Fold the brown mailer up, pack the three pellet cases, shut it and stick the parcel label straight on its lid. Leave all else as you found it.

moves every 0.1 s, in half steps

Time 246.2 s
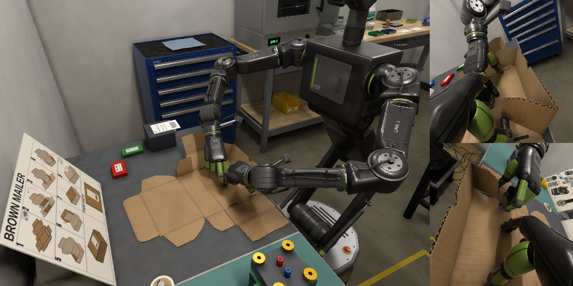C535 R499674448500600496519496402096t515483620i524606624m507607625r490540566l479539559e506609545 L518668430502594534560526424025t516481606i516426608m506457574r490460566l479461560e603621387

L511504553499520506500t501500500e489506508
Rm498498501 L519508551498512509500t501500500e505502497
L524510548496506509500
Rm498498502 L523508532495504507500
L511500512
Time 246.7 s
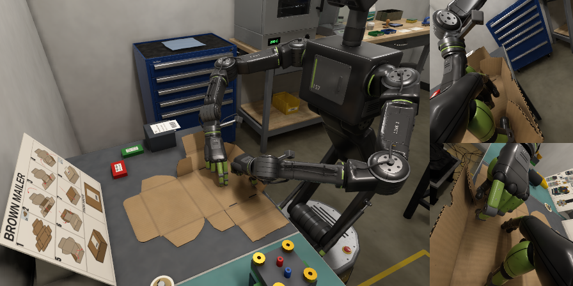C535 R499674448500600496519496402096t515483620i524606624m506607625r490540566l479539559e506609545 L523670442499595531549527417024t517480606i516426608m506457574r490460566l479461560e604623387

Rt499500500m499497502 L495486495496496501500
L484470481490492502500
L479456468484488503500
L478448454482484504500
Rm498497502 L479442439482480504500
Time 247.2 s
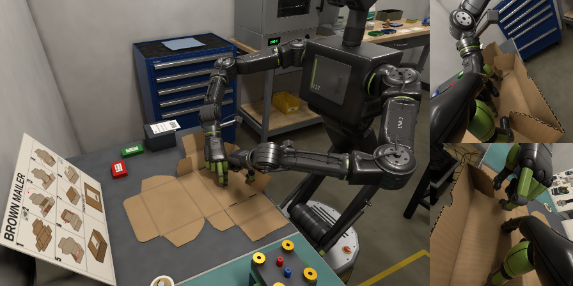C535 R499674448500600496519496402096t515483620i524606624m506607625r490540566l479539559e506609545 L518661434494598519557519420024t517480606i516426608m506457574r490460566l479461560e604616384

L483438428482478504500t499500500
L490454445488482502500
L497480476494492501500
Rm499496501 L499498496
hold
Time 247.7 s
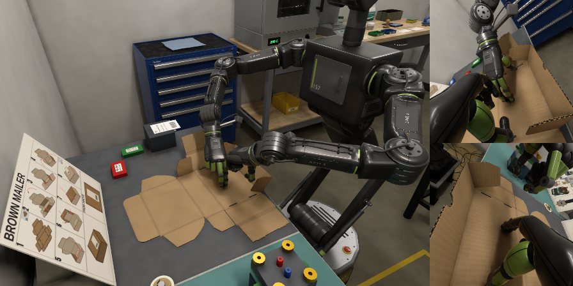C535 R499674448500600496519496402096t514483620i524606624m506607625r490540566l479539559e506610545 L516653424491599511565514425024t516480606i516426608m506457574r490460566l479461560e606609381

hold
R502518508
hold
Rm499496502
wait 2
L486512464500488498500e500496500
L472524424500476498500
